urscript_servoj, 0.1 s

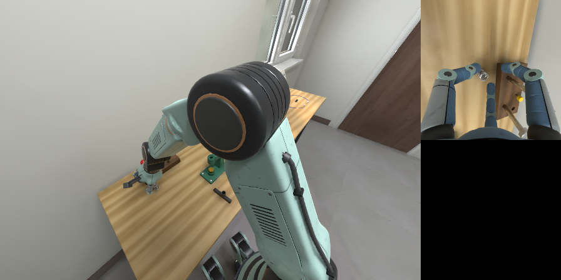R joints -17 16 113 23 19 10, 481 197 83, 32 29 -90, 93 -29 24, 43, tips 0 -29 147, 26 15 147, -25 15 147. Torso joints 143. Base. Head -35 42. Camera 52 162 640, 60 -43 -67, -58 -82 0
servoj([-0.2938, 0.2706, 1.9680, 0.4092, 0.3333, 0.1761])
rq_move(178)
set_thumb([0.000, -0.029, 0.147])
set_index([0.026, 0.015, 0.147])
set_middle([-0.025, 0.015, 0.147])
set_torso([0.143])
set_base([0.000, 0.000, 0.0000])
set_head([-0.6180, 0.7397])

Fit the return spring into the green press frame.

servoj([-0.2939, 0.3373, 1.8204, 0.2350, 0.5394, 0.2454])
rq_move(177)
set_base([0.000, 0.000, 0.0001])
set_head([-0.6164, 0.7396])
